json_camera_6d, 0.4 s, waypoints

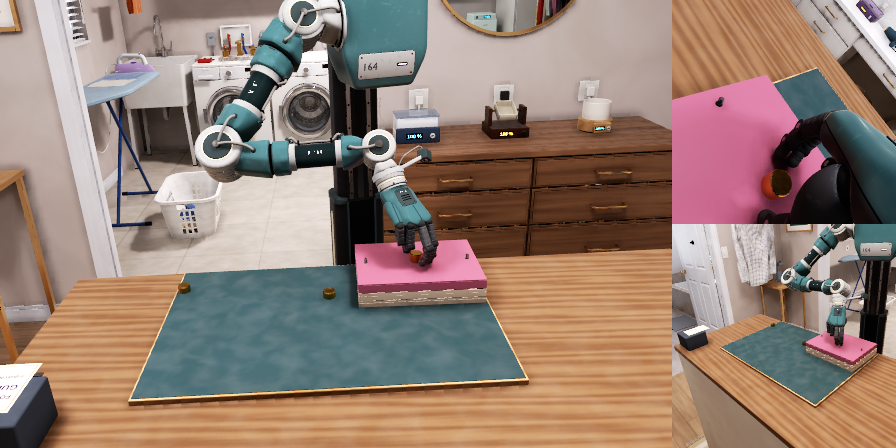R 162 59 1207, 7 92 39, 47 32 -83, 49, tips 15 15 124, 24 79 125, 6 79 125, -10 41 65, -22 40 58. Base. Camera 1495, -4 -92 -39
{"arm": {"position": [0.162, 0.059, 1.207], "rotation": [0.881, -0.239, 0.408, 0.468, 0.315, -0.826], "gripper": 0.049, "thumb": [0.015, 0.015, 0.124], "index": [0.024, 0.079, 0.125], "middle": [0.006, 0.079, 0.125], "ring": [-0.010, 0.041, 0.065], "little": [-0.022, 0.040, 0.058]}, "base": [0.000, 0.000, 0.000]}

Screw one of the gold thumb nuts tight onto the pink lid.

{"arm": {"position": [0.127, 0.043, 1.191], "rotation": [0.647, -0.331, 0.687, 0.760, 0.210, -0.615], "gripper": 0.049, "thumb": [0.015, 0.015, 0.124], "index": [0.024, 0.078, 0.125], "middle": [0.006, 0.079, 0.125], "ring": [-0.010, 0.040, 0.066], "little": [-0.021, 0.039, 0.059]}, "base": [0.000, 0.000, 0.000]}
